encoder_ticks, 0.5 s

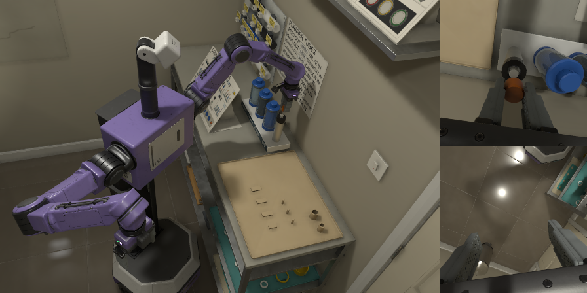R joints 170 78 42 107 -1 -155 95, 380 -407 402, 0 0 -100, 0 100 0, 94. L joints 159 17 -54 98 27 -66 10, 334 607 255, 0 0 -100, -79 61 0, 27. Torso joints 825. Base. Camera 816 -727 1366, -37 59 -72, 81 58 7
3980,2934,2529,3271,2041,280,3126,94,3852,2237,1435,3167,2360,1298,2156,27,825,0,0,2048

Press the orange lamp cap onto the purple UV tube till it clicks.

3985,2937,2526,3273,2044,276,3130,94,3851,2236,1436,3169,2360,1299,2157,0,825,0,0,2047
